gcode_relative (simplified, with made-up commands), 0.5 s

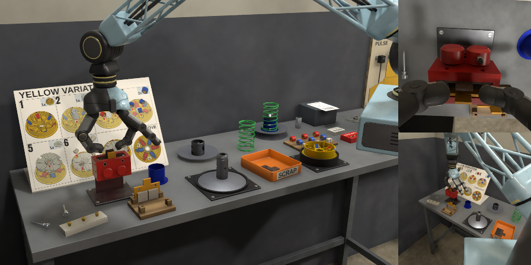R 783 333 139, 0 0 -100, -57 -82 0, 32, tips 0 -29 158, 30 124 157, 0 26 160, -30 124 157. Camera 68 1185 568, 44 -84 -33, -89 -46 0

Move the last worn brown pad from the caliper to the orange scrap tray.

G91 G1 X0.0 Y-0.6 Z-10.1 A0.0 B0.0 C0.0 S30.4
M100 (thumb) 0.0 1.1 -0.6
M100 (middle) 0.0 -1.3 0.5
